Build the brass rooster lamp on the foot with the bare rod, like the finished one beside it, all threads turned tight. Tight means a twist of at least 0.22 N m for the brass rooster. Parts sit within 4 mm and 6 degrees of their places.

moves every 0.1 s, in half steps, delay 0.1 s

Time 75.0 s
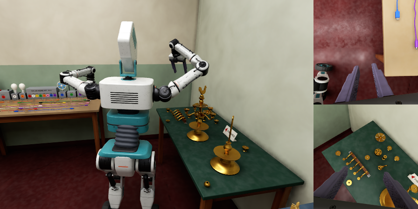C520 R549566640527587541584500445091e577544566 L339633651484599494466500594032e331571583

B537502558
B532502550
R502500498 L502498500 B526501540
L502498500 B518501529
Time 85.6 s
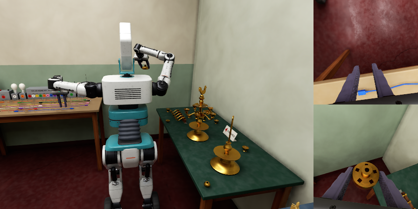C520 R478566699522571567595500469066e530538625 L288652644498600508401500484032e319579569

B470501476
L502498498 B460501469
R502496496 L502498500 B452502463
B445502457
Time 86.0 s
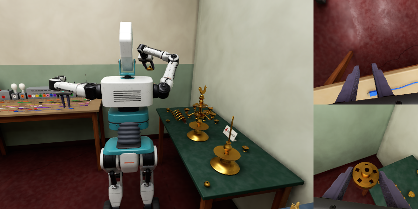C520 R494566680528571565592500461066e539538602 L300652642499600508400500493032e324579565

L500498500 B440503452
B436503450
R500496498 B433503448
B432503447
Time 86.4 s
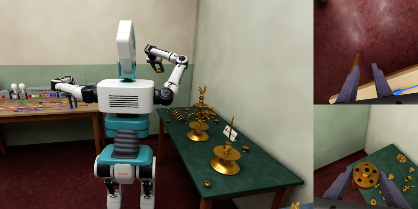C520 R516566645537571560585500447066e549538561 L319652637500600508400500508032e331579557

B434503448
L500500500 B437503450
B441503454
B446502458
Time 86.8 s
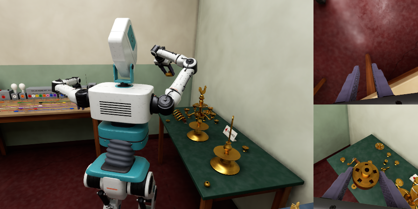C520 R534566606546571554576500435066e553538518 L338652628501600508403499523032e337579548

B453502464
B462501470
R498498502 L498502500 B472501477
B481500485
